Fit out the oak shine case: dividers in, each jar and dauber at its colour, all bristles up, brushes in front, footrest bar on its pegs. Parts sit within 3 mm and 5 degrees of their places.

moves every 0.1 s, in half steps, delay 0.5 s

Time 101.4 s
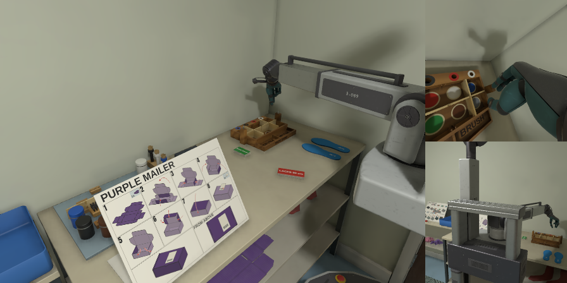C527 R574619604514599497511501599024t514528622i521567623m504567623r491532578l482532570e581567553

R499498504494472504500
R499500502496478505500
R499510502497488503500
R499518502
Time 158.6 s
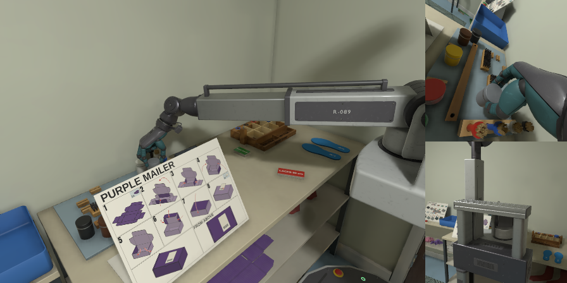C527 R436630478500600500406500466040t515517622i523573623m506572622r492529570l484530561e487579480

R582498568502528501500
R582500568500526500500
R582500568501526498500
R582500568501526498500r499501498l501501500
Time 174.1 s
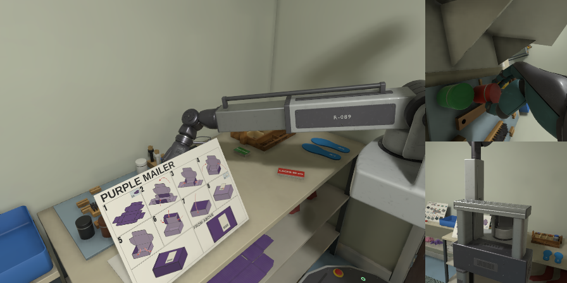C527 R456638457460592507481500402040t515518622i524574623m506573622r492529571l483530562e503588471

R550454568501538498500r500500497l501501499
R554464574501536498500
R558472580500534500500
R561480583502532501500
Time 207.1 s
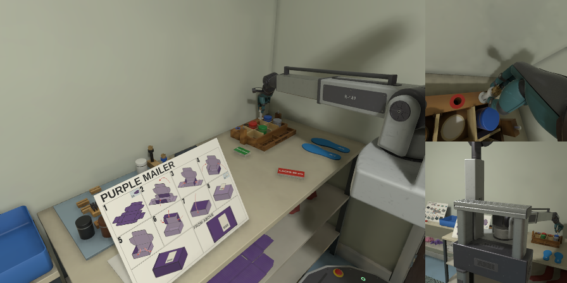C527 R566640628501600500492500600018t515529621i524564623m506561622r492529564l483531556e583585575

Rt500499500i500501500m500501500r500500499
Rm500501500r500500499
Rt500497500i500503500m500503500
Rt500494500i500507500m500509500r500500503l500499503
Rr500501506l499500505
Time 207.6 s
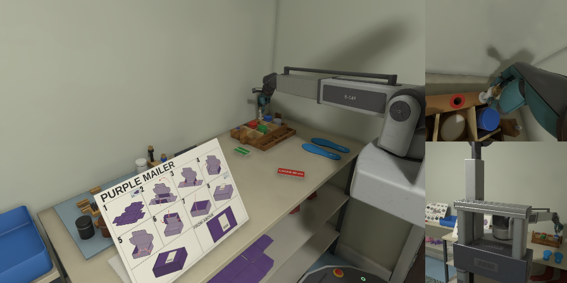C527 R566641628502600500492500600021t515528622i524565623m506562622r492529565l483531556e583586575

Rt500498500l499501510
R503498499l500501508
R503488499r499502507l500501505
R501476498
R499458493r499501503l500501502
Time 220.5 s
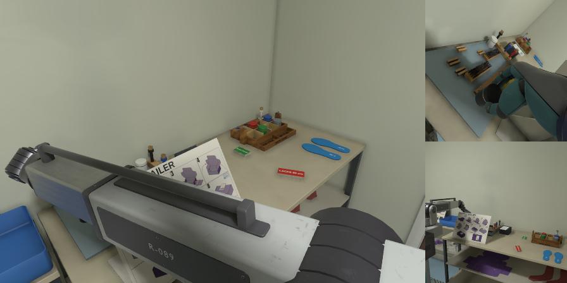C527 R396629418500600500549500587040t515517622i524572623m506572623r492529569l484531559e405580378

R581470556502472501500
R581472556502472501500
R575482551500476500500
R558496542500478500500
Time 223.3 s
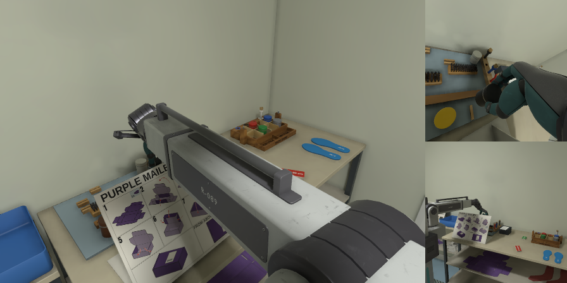C527 R447617456500600501499499600040t515518622i524572623m506572623r492529564l483531556e466568409

B508436501
B509433501
B509431501
B509430501
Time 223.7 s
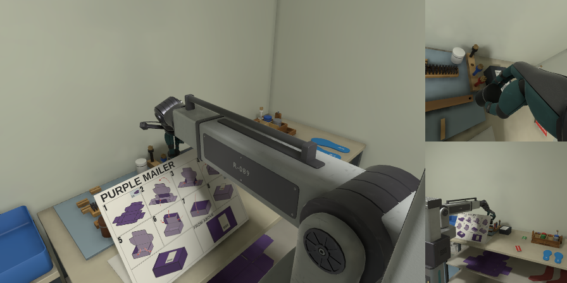C527 R462619475500600500499500600040t515518622i524572623m506572623r492529564l483531556e481567425

B509430501
B508432501
B508434501
B509437501
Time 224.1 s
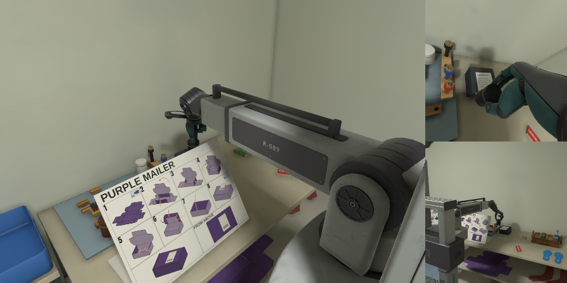C527 R480618495500600500499500600040t515518622i524572623m506572623r492529564l483531556e500567446

B508440501
B507444501
B506449501
B506455501
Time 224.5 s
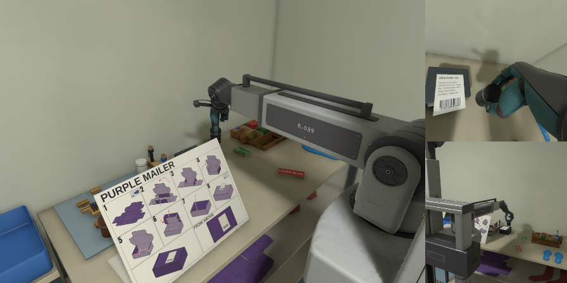C527 R499616514499600501499499600040t515518622i524572623m506572623r492529564l483531556e513568466

R498502499 B505462501
B505469500
B503474500
B502481500
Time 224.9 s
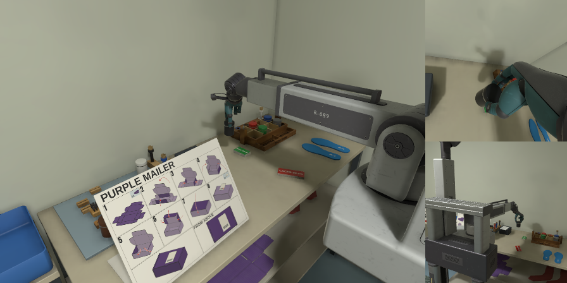C527 R515617536500600500498500600040t515518622i524572623m506572623r492529564l483531556e530568487

B501489500
hold
hold
hold
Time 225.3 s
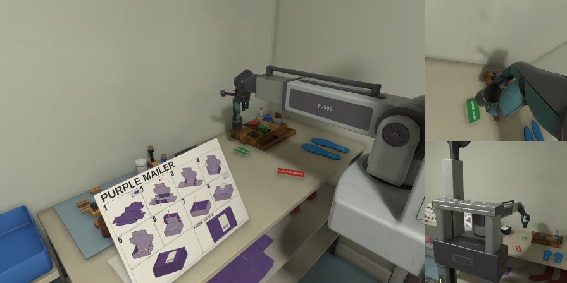C527 R525618549500600500498500600040t515518622i524572623m506572623r492529564l483531556e544568501

hold
hold
R504502512500498500500
R505504524500496500500
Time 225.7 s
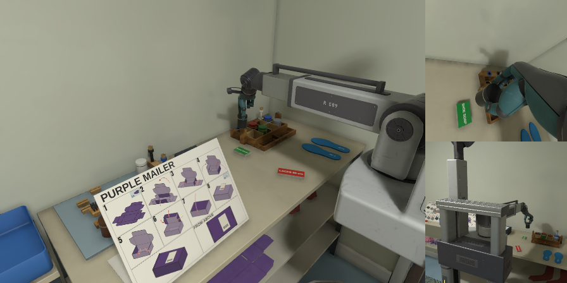C527 R530618553500600500498500600040t515518622i524572623m506572623r492529564l483531556e548568505

R509506541500494500500
R512510555498492499500
R516514571498488499500
R518514583500486500500
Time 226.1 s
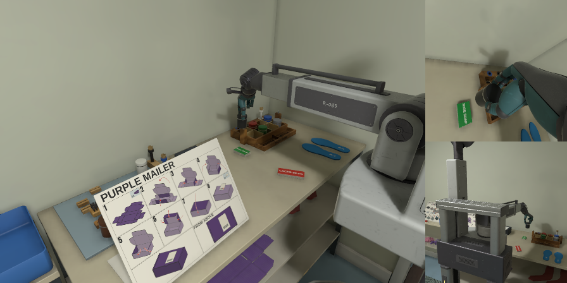C527 R529618553500600500498500600040t515518622i524572623m506572623r492529564l483531556e548568506

R520514588500486500500
R521516586500486500500
R516524567500488500500
R510532545500492500500
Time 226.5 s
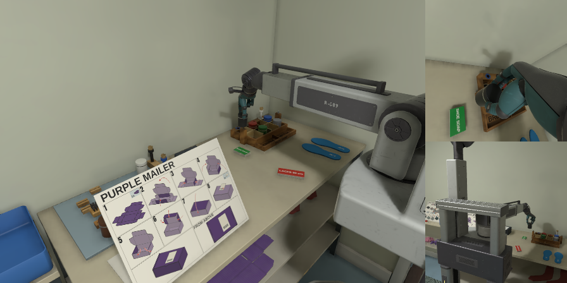C527 R531619561500600500494500600040t515518622i524572623m506572623r492529564l483531556e550569513

R506532522500496500500
R501526507
R500512500
hold
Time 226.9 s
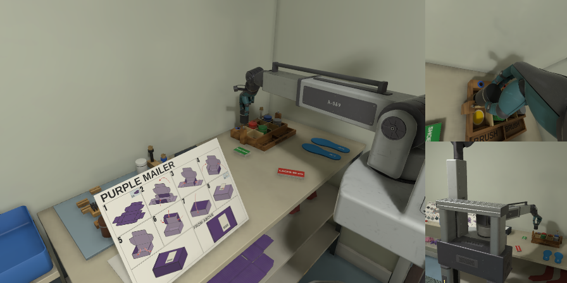C527 R536623580501600499483501598040t515518622i524572623m506572623r492529564l483531556e555572532

R500500500
hold
hold
hold
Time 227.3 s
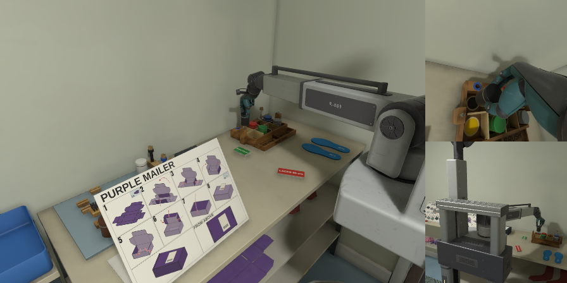C527 R537630586501600499479501598040t515518622i524572623m506572623r492529564l483531556e557578538

R500498500
R500496500
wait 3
R499508497
R499518497498500499500
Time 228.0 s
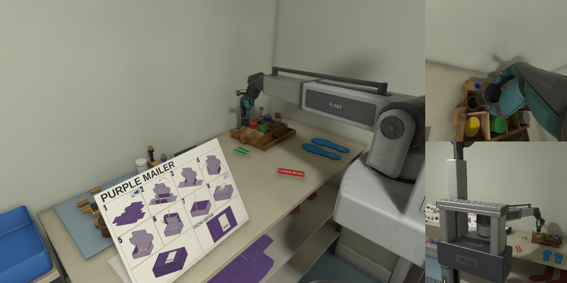C527 R537630586501600499479501598040t515518622i524572623m506572623r492529564l483531556e557578538

R501532498
R501542498
R500548500
R500550500
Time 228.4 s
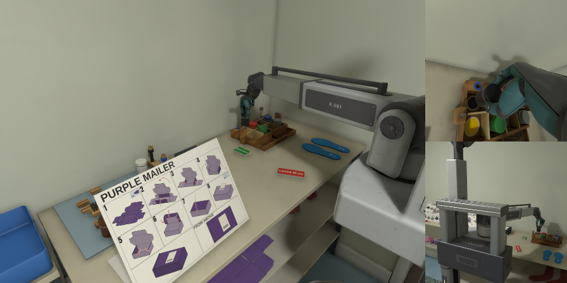C527 R537630586501600499479501598040t515518622i524572623m506572623r492529564l483531556e557578538

R500540500
R500530500
R499520502
R499514502
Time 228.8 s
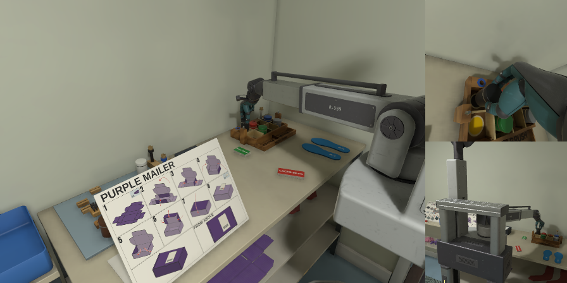C527 R537638585501600498479502598040t515518622i524572623m506572623r492529564l483531556e557583538

hold
R500502500t501516497
R500502500
hold
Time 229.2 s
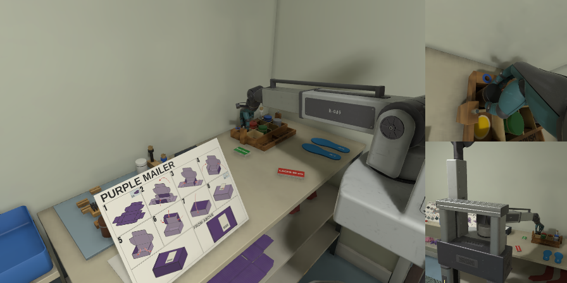C527 R537646585501600498479502598040t515518622i524572623m506572623r492529564l483531556e557591538

Rt501512497i499493499m500494498
Rt500504500i500498500m500498500r500500499
Rt500499500i500501500m500501500r500500501l501500500
Rr499500500l499500500
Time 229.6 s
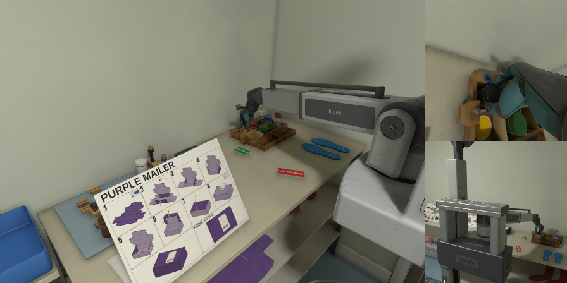C527 R537647585501600498479502598040t515517622i524572623m506572623r492529564l483531556e556593538

Ri500501500m500501500r500500499l499500500
Rt500499500i500501500m500501500r500500499l500500501
Rt500497500i500503500m500503500l501500500
Rt500494500i500508500m500508500r500500503l501500502
Rt500496500i500508500l500500508
Rt500499500r499501509l500501510
R500498500t500502500i500502500l499501507
R500488500
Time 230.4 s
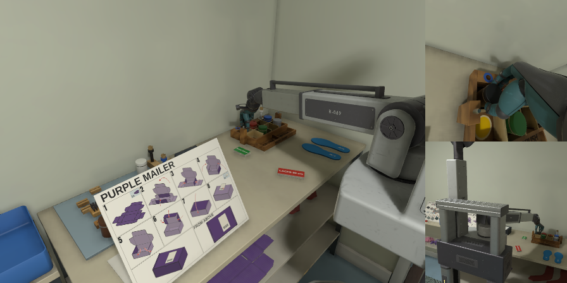C527 R537648585501600498479502598044t515515622i524574623m506574623r492529564l482531556e556593538

R499474502r500501503l500501502
R499456502i500499500r500501503l500501502
R496440498r500501503l500501502
R479436487500494500500r500501502l500501504
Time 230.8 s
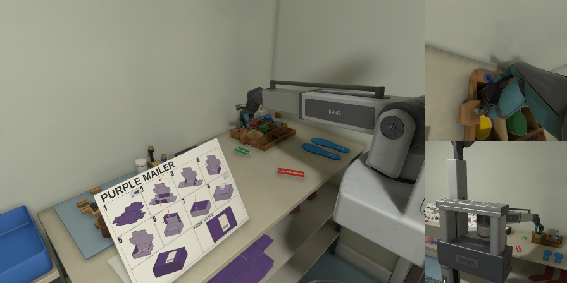C527 R537648585501600498479502598056t515511622i524582623m506581623r492529570l483531562e556593538

R459440474500488500500
R439462458500482500500
R423486447500478500500
R413498443500476500500
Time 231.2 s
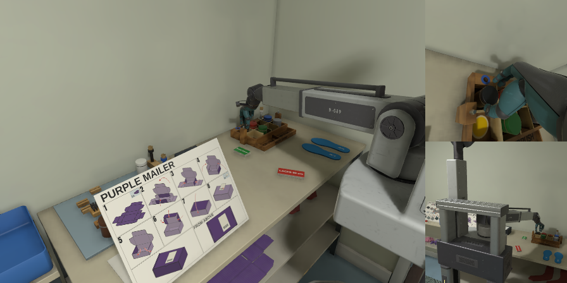C527 R537642585501600498479502598055t515512622i524583623m506582623r492530576l482532566e557588538

R411498442499476502500
R412498440499476502500
R414498441499474502500
R413496443499474502500
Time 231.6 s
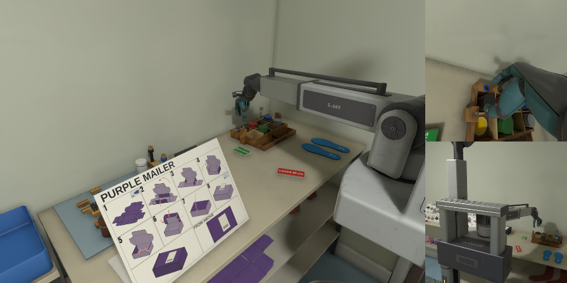C527 R529630579501600499471502596054t515512622i524582623m506582623r492531578l482533570e551578533

R415496444499476502500
R416498442499476502500
R414498441499476502500
R413496443499476502500
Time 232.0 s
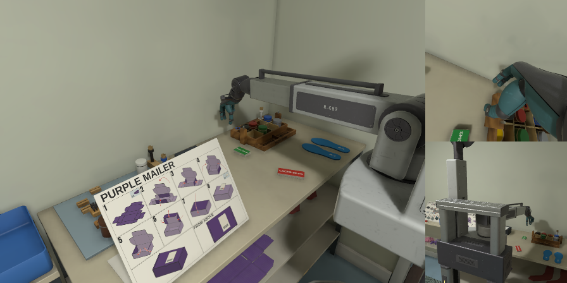C527 R510629566502600499454501589054t515512622i524582623m506582623r492531578l482533570e539577523

R413496443497476501500
R415496444499476502500
R415496444499476502500
R415496444499476502500
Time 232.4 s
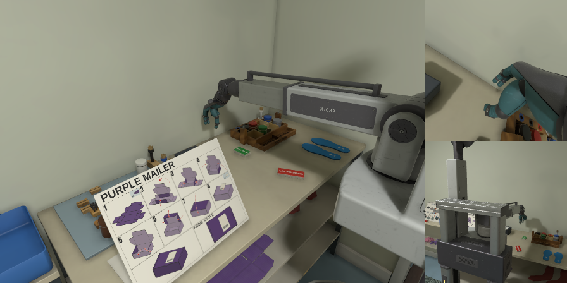C527 R490629553501600500438501578054t515512622i524582623m506582623r492531578l482533570e526577515

R414498441499476502500
R414498441499476502500
R415496443499476502500
R415496444499474502500
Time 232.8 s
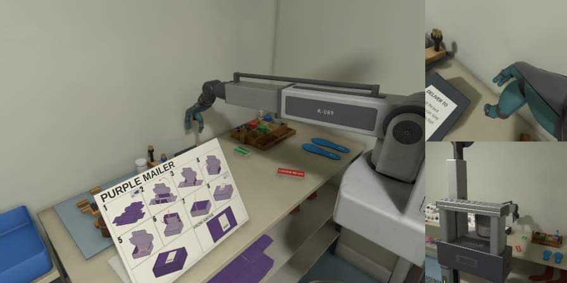C527 R469628538501600500423501563054t515512622i524582623m506582623r492531578l482533570e508576506

R415496444499474502500
R415496444499476502500
R416498442499476502500
R419504445499476502500
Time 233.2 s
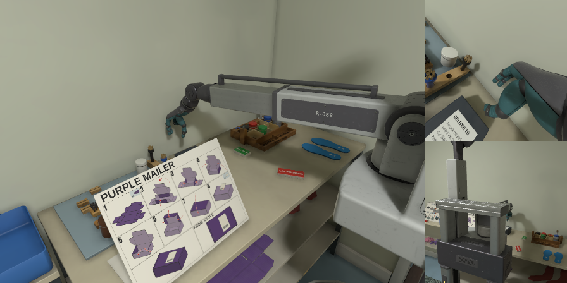C527 R451627526501600500413501550054t515512622i524582623m506582623r492531578l482533570e496576500

R429516451499480502500
R456538469497488501500
R484552491
R497546501
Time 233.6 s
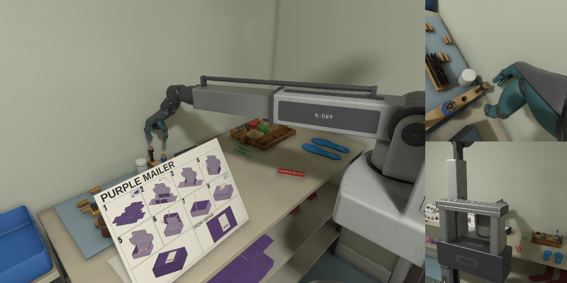C527 R430626511501600500405500530054t515512622i524582623m506582623r492531578l482533570e476575493

R502532501
R504516502
hold
hold
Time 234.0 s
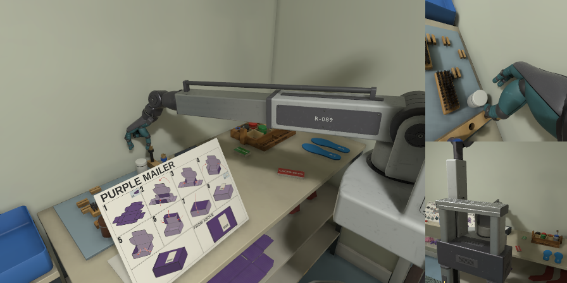C527 R417631502501600500402501518054t515512622i524582623m506582623r492531578l482533570e467579489

hold
hold
hold
R501498503
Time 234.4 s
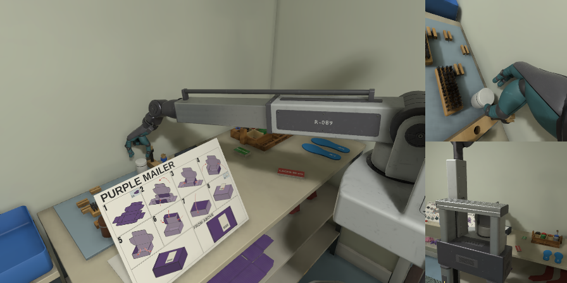C527 R417638502500600500402500518054t515512622i524582623m506582623r492531578l482533570e466586489

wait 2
R502508501t500499500i500502500m500502500
R504518502502500501500
R504528502
R503534499500498500500
R500528500
R501520503500500500500
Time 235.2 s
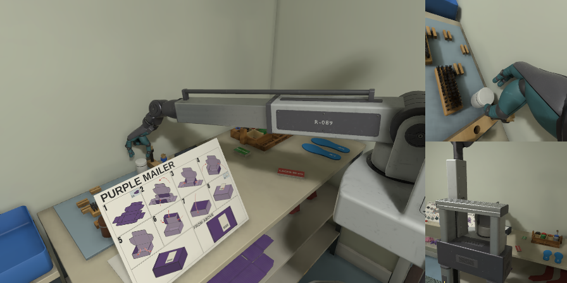C527 R417638502500600500402500518054t515512622i524582623m506582623r492531578l482533570e467586490

R502512501
hold
hold
hold
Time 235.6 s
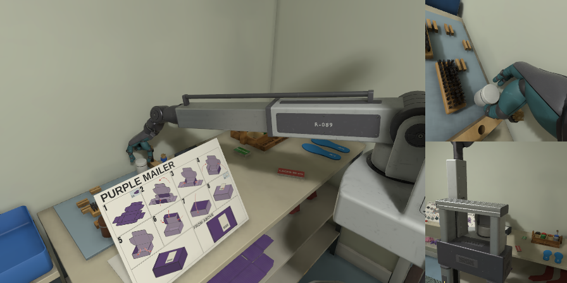C527 R417645502500600500402500517057t515512622i524584623m506583623r492531578l482533570e467591489

Rt500504500m500497500
Rt500508500i500496500m500493500
Rt500511500i500493500m500490500
Rt500509500i500491500m500490500
Rt500494500i500493500m500495500
Ri500495499m500500499
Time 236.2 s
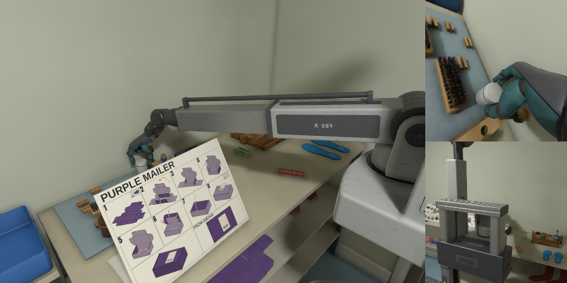C527 R417647502500600500402500518057t515512622i524584623m506584623r492531578l482533570e467594489

Rt500502498i499495499m500497499
Rt501510498i499492499m500495499r500499496l501499497
Rt501516497i499490499m500492498
Rr500499496l502499496
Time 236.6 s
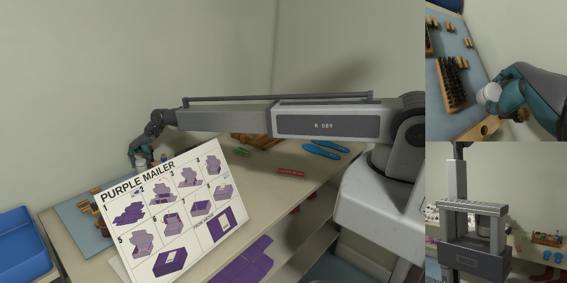C527 R417647502500600500402500518042t515519623i524577623m506576623r492531578l482533570e467594489

R501492503t501516497i499489498m499493498r500499496l502500496
R501480503r500499496l502500496
R501462503t501513498i499491499m500494499r500499496l501499496
R502444501t502511498i499493499m500496499r500499496l500499496
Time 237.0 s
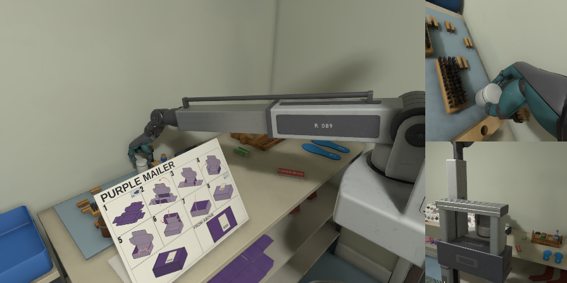C527 R417647502500600500402500518042t515516622i524573623m506573623r492531577l482532569e467594489

R502424501t502512498i499492499r500499496l500499496
R499406502500504500500t502514498i499491499m500495499r500499496
R499396502500506500500t501516497m500494498r500499496l500500498
R502392501500506500500i498490498r500500496
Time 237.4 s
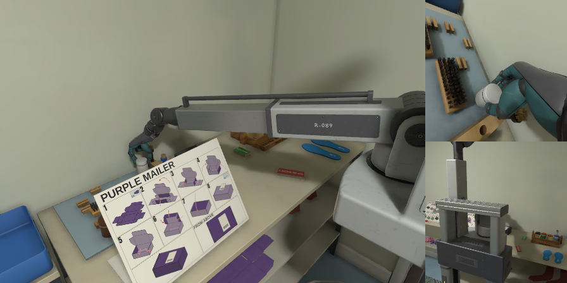C527 R417645502500600500402500518040t514516622i524571623m506571622r492530572l483532563e467592489

R501392503500506500500
R501392503500504500500
R503394503500504500500t502516497r500501497
R507394505500506500500
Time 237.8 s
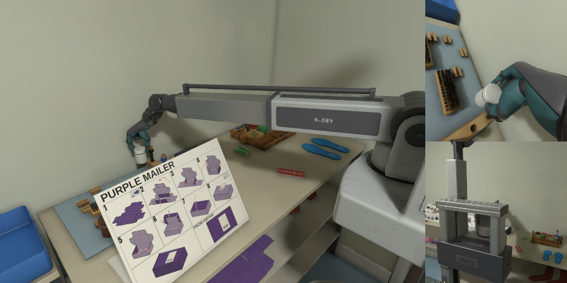C527 R417629502500600500402500519040t515516622i524571623m506571622r492529568l483530559e467578489

R514394512498508499500
R526398521500508500500
R539408531500508500500
R555420540500508500500
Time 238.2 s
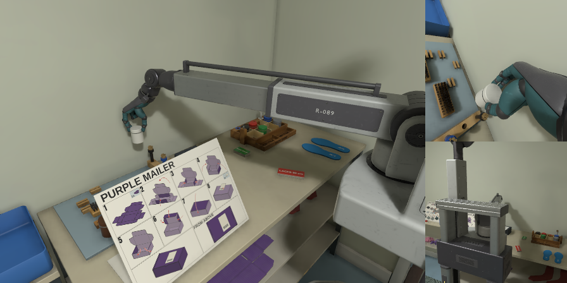C527 R417603502500600501403500523040t515516622i524571623m506571622r492528565l483531557e467552488

R568436550500508500500
R578454558500506500500
R583472562500506500500
R586484564501506498500
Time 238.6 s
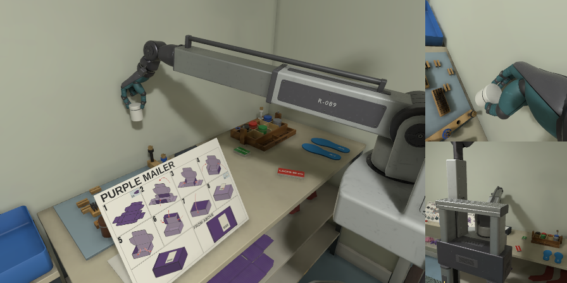C527 R421580505500600501404500529040t515516622i524571623m506571622r492529564l483531557e472533490

R588494564501506498500
R588498564498506499500
R586500564498506499500
R586500565500506500500
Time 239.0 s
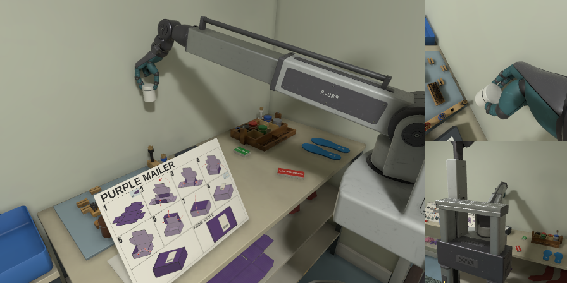C527 R435568515500600501406499534040t515516622i524571623m506571622r492529564l483531557e482525496

R586498564500506500500
R588498564501506498500
R588500564501506498500
R586500564500506500500
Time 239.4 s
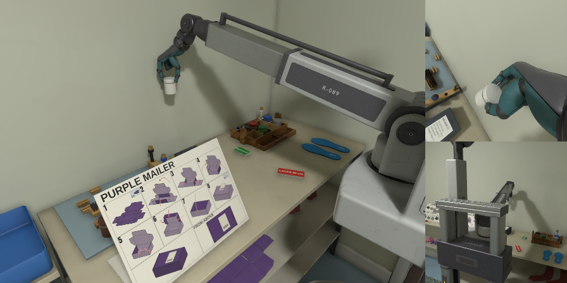C527 R456566530500600500408500539040t515516622i524571623m506571622r492529564l483531557e503523509

R586498564500506500500
R586498564501506498500
R586500564501506498500
R586500564500506500500
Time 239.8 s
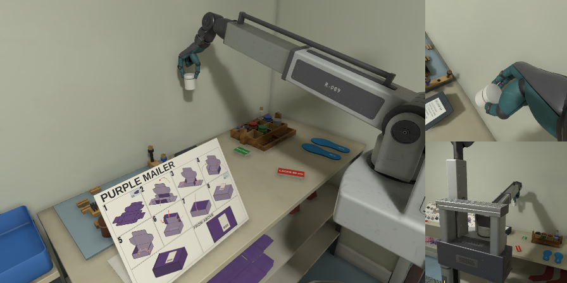C527 R476566545500600501410500543040t515516622i524571623m506571622r492529564l483531557e520523520

R586500564500506500500
R586500564501506498500
R586502564501506498500
R586508564500506500500t500516497m500495499
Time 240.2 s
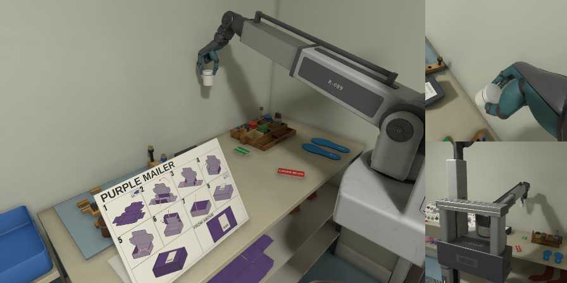C527 R493566557500600501411500546040t515516622i524571623m506571622r492529564l483531557e533523528

R584518563500506500500
R583526560501506498500
R580536559501506498500
R575548555500508500500
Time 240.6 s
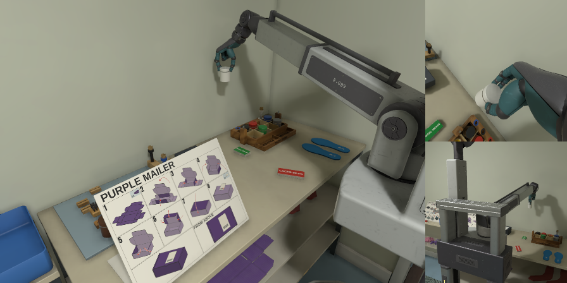C527 R512566571500600501414500550040t515516622i524571623m506571622r492529564l483531557e549523539

R568560550500508500500
R562570545501506498500
R553582539503506499500t503516497m500494498
R546588534502506501500
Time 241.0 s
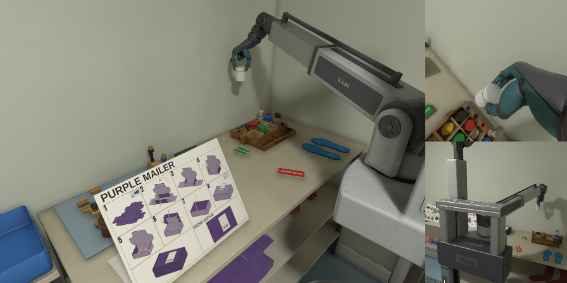C527 R531570585500600501416500554040t514516622i524571623m506571623r492529564l483531557e565526550

R542590530500506500500
R540592529501508498500
R535594525501506498500
R530596521500506500500
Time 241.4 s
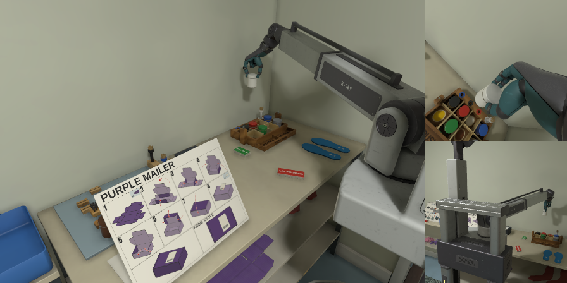C527 R547583596500600500419500558040t513516622i524571623m506571623r492529564l483531557e577538559

R524588516
R513576510
R507558505
R502540501
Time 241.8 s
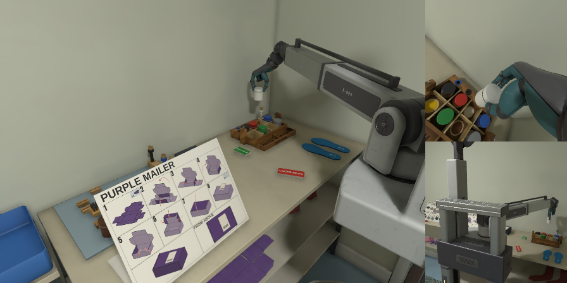C527 R557604604500600501422500563040t514516622i524571623m506571622r492529564l483531557e585556565

R500524500
hold
hold
R498498499
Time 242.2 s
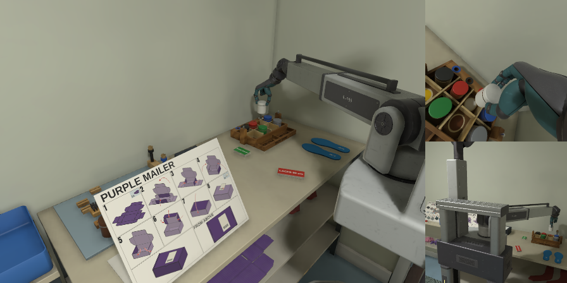C527 R562623607500600501424500565040t515516622i524571623m506571622r492529564l483531557e590573568

hold
hold
hold
R498500499
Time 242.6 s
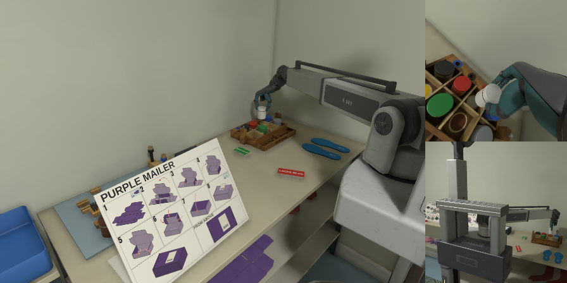C527 R562630608500600501424500565040t515516622i524571623m506571622r492529564l483531557e590578568

hold
R498498499
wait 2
R497508501498500499500
R495520502
R495534502498500499500
R497544501
R497548501
